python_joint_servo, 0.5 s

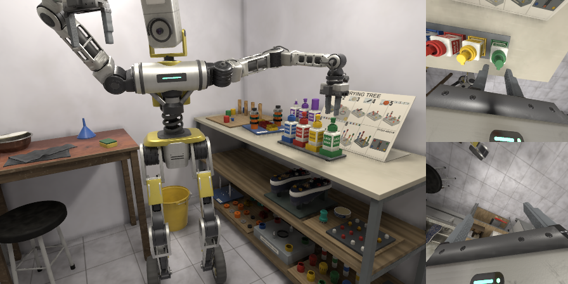R joints 155 31 -128 75 -41 107 68, 406 -225 1291, 0 0 -100, 57 82 0, 110. L joints 57 112 -67 81 -78 84 71, 217 664 989, 0 0 -100, 98 18 0, 36. Torso joints 411. Base. Camera 1232 -77 1231, -94 20 -30, 22 98 -4
right.servo_j([2.706, 0.543, -2.234, 1.315, -0.708, 1.874, 1.189])
right.gripper.move(0.110)
left.servo_j([1.003, 1.949, -1.168, 1.407, -1.355, 1.475, 1.244])
left.gripper.move(0.036)
torso.move(0.411)
base.move(0.000, 0.000, 0.000)

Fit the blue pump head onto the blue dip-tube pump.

right.servo_j([2.705, 0.545, -2.235, 1.318, -0.708, 1.871, 1.190])
left.servo_j([1.072, 2.033, -1.207, 1.618, -1.359, 1.473, 1.002])
